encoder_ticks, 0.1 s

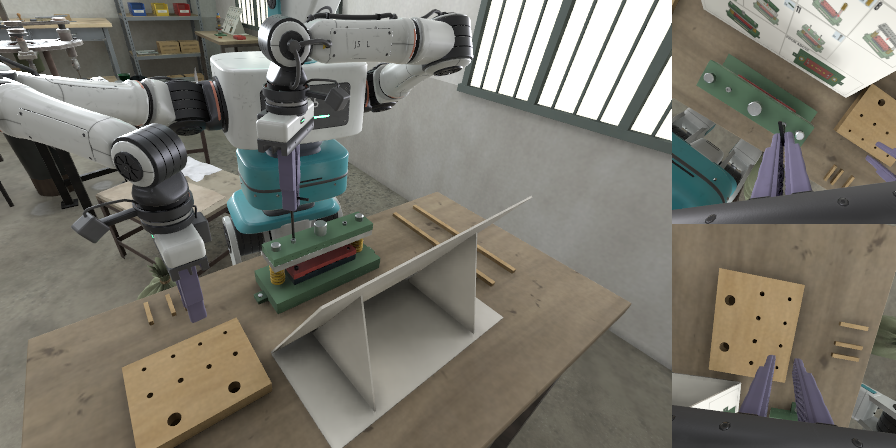R joints 127 61 -125 113 -75 82 126, 410 -309 108, 0 -1 -100, -99 -17 0, 25. L joints 118 -6 -89 85 118 -91 -39, 330 -110 212, 0 0 -100, 76 -66 0, 4. Torso joints 309. Base. Camera 836 -284 539, -72 38 -58, 44 90 4
3493,2747,626,3335,1191,2986,3477,25,3390,1983,1039,3019,3389,1017,1600,4,309,0,0,2048

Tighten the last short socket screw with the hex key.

3492,2747,626,3336,1190,2986,3477,25,3422,1981,1006,3017,3423,1046,1912,0,309,0,0,2048
